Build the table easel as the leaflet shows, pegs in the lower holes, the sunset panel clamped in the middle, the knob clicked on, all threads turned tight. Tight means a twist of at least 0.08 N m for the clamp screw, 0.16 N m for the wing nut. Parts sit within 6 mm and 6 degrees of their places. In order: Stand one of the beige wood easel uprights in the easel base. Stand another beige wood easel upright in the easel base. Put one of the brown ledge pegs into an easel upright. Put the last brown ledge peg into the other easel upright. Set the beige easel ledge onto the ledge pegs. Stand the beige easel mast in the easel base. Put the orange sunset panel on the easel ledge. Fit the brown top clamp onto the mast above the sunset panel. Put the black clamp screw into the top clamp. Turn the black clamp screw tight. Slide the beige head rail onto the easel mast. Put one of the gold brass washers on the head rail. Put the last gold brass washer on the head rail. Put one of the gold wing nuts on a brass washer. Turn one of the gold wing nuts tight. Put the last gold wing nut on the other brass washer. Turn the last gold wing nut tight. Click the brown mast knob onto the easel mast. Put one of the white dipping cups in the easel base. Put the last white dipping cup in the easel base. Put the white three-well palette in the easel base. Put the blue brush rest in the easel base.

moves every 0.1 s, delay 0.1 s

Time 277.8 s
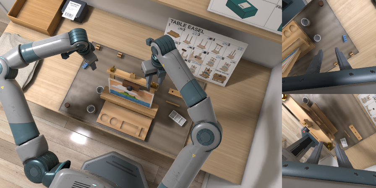C574 R514778338492598480593514534044e557729277 L437808375500600500435500576044e358750344

R500499498
hold
hold
R501499499500500500460
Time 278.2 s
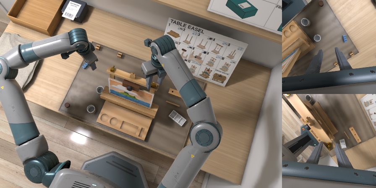C574 R514778338492598480591515539044e556727276 L437808375500600500435500576044e358750344

R501500499500500500460
R500500498500500500460
R500499498500500500486
hold
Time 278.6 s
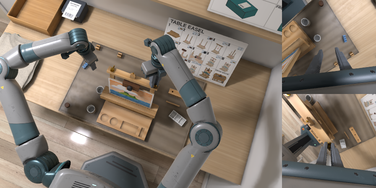C574 R514778338492598480591515539012e556727276 L437808375500600500435500576044e358750344

hold
R501500498500508498500
R501500498498527495500
R501500498497545491500
R501500498496553489500
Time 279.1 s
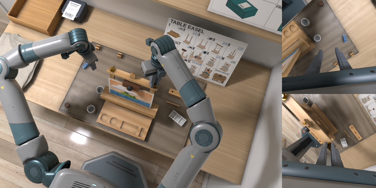C574 R514778338492598480596513525012e556726276 L437808375500600500435500576044e358750344

R501500499496547490500
R501500499497531493500
hold
hold
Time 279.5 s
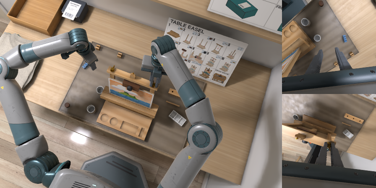C574 R514778338492598480598504479012e554723274 L437808375500600500435500576044e358750344

R501499498500503499500
Re497498501
hold
hold
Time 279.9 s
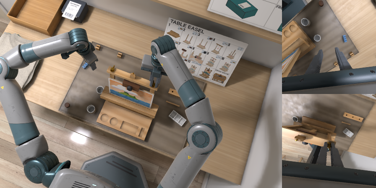C574 R514778338492598480597503476012e554722274 L437808375500600500435500576044e358750344

hold
R501500499500501500532
hold
hold
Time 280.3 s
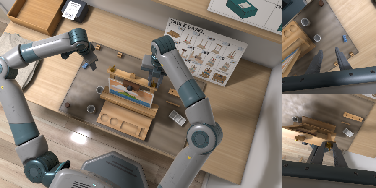C574 R514778338492598480597503476041e553722274 L437808375500600500435500576044e358750344

R500499498
hold
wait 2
R501495499 L498502496500495500500
R502489500 L494507492500490500500
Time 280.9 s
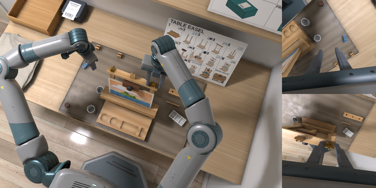C574 R514778338492598480597503475044e553722274 L437808375500600500435500576044e358750344

R503482501500499500500 L488514485500479500500
R507477501501499500500 L482521479500470500500
R518477499502499499500 L477527473500461500500
R533481497504499498500 L475531469500455500495e472512489
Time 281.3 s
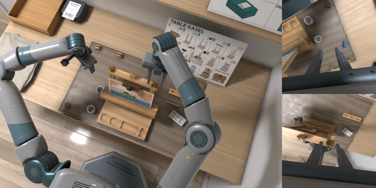C574 R516773339492598480597503476044e552721274 L433813371500600500419500559044e354752343

R551492492507500497500 L474533467500452500500e470512487
R565502487510500496500 L474532466500451500500e470513486
R570511481512500496500 L472532465500451500500e469515485
R566516478512500495500 L470532464499450500500e469518484
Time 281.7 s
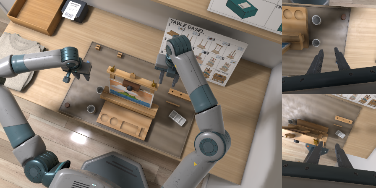C574 R531771337495599488597502476044e559719267 L425824361500600501401500510039e344756339

R552514480511500496500 L467534464499450500500e465520481
R536509484508500497500 L464535464499450500500e465523479
R521504490 L460537464500451500500e463525475
R510501494502500499500 L459537464500451500500
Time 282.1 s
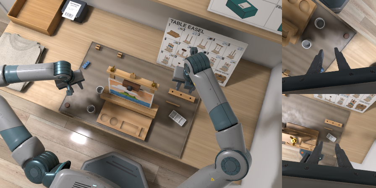C574 R548775332499600499597501476044e575720253 L414835349500600500410500456039e332762333

L458536465500453500500
L461534467499457500500
L468527473499466500500
L477519480499476501500
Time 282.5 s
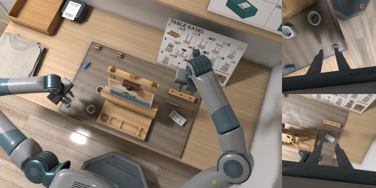C574 R549775331500600500597500476044e577720251 L401847339501600500443501418039e319771322

L487511488500486501500
L494505494500493501500
hold
hold
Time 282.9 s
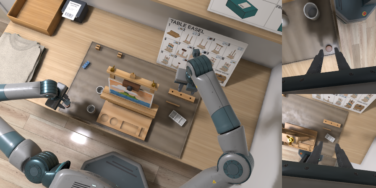C574 R549775331500600500597500476044e577720251 L397851335500600500457500410039e314776317

hold
L500502499
L500507499
L501514499
L501520499
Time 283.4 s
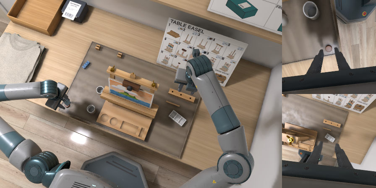C574 R549775331500600500597500476044e577720251 L396852335500600500457500410039e314776317

L501522498
L500520499
L500515498
L500510499
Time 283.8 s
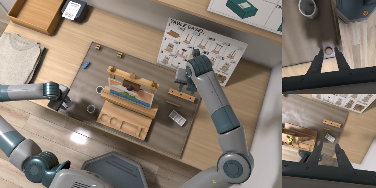C574 R549775331500600500597500476044e577720251 L397859335500600500457500410039e315777318

L501505499
hold
hold
L500499498500500500461
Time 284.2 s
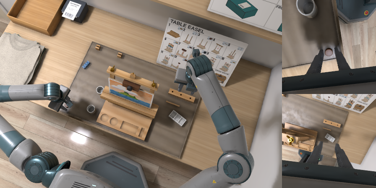C574 R549775331500600500597500476044e577720251 L397861335500600500457500410039e315778318

hold
hold
hold
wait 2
L501494500
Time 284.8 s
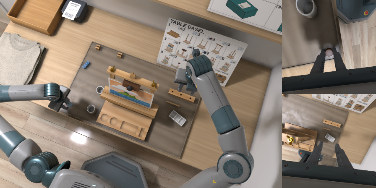C574 R549775331500600500597500476044e577720251 L397861335500600500457500410027e315778318

L503488500500498500500
L509476503500493500500e508487508
L518465507499486501500
L529452512498477501500
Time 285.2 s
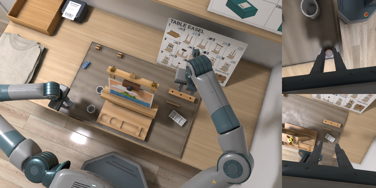C574 R549775331500600500597500476044e577720251 L398857336500600500461500408027e315777318

L539444516498470502500
L546437517498465502500
L548434517498464502500e549455533
L548431515498464502500e550453528
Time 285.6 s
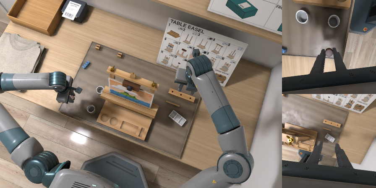C574 R549775331500600500597500476044e577720251 L410840341499600497493497400027e325767328

L547429513498465502500e549451522
L546428510499467502500e549451517
L546427509499469502500e548452513
L545426507500471502500e548451508
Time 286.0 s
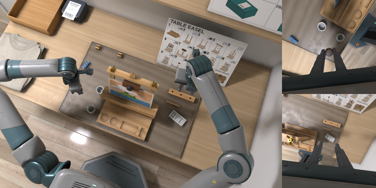C574 R549775331500600500597500476044e577720251 L424818346498600495531496405027e340752335

L544426506500472502500e549451504
L544426504500473502500e550451500
L544426502500473502500e551452497
L547427501500473502500e555453494
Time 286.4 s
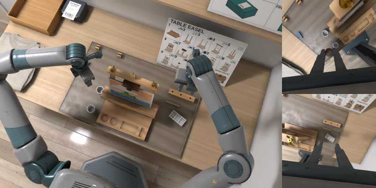C574 R549775331500600500597500476044e577720251 L439794349497600493559496419027e355736337

L549430500499472503500e559454492
L553435500499470504500e565457490
L558441500499467504500e571460488
L565452501499464505500e579467488
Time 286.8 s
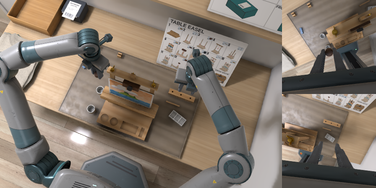C574 R549775331500600500597500476044e577720251 L454772349496599491581498442027e373721335

L570465502498461506500e586476488
L570482504497460507500e588487491
L567496506497461508500e585497492
L557507507498467507500
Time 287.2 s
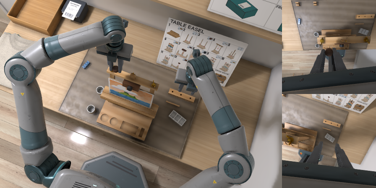C574 R550775331500600500597500476044e577720251 L476761350494599485598503481027e399711331

L545512506498473506500
L531512504499481504500
L519510503499487502500
L509505501500493501500
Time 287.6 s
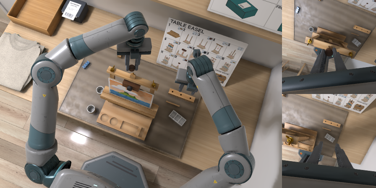C574 R550776331500600500597500476044e577720251 L491764353491598481599511510027e419713329

hold
hold
L500500499
hold
hold
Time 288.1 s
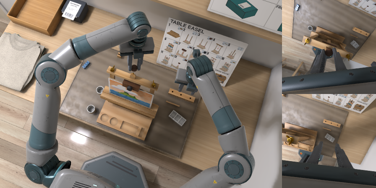C574 R550775331500600500597500476044e577720251 L493765353492598480598511514027e422714329

hold
L498499499
L497499499
hold
hold
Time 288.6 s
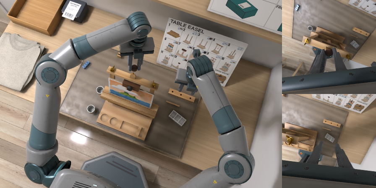C574 R550775331500600500597500476044e577720251 L493766353492598480598511514027e422714330

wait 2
L499500498
L498501497
L498502495
L497504493
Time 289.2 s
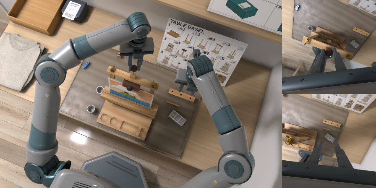C574 R550775331500600500597500476044e577720251 L492766353492598480598511514027e422714330

L498505492
L497506492
L498506494499500499500
L498506496
